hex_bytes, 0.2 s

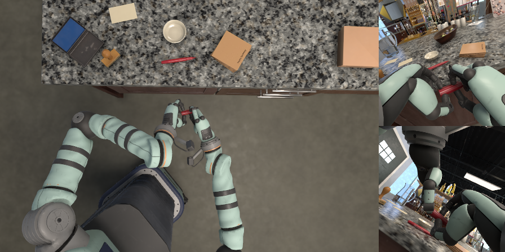R 22 858 57, -43 50 75, -3 -84 55, 3, tips 15 26 90, 16 46 91, 6 38 52. L 2 862 48, 45 88 13, 19 4 -98, 6, tips 14 -24 90, 15 -49 91, 6 -37 62. Camera 927, 2 100 0, 100 -2 0

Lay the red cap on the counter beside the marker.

800800800800800800FFF7F37BD8217F5836823800800800800800800800800800FFF8067DD7F68088217F48008007F3
